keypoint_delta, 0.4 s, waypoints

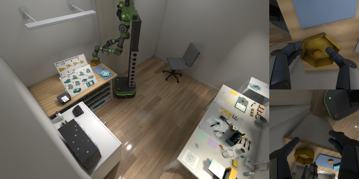R -394 1317 1933, -13 98 -12, 94 8 -33, 80, tips 0 -50 145, 12 48 147, -12 48 146. L -519 1341 1733, 4 100 3, -85 5 -52, 63, tips 0 41 146, 12 -39 147, -12 -39 147. Base. Camera 2278, 7 76 65, 100 -10 0

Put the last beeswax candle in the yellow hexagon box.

R500500499496499503505500500t500500500i500500500m500500500 L620517396510501482491499521t500500500i500500500m500500500 B500500500
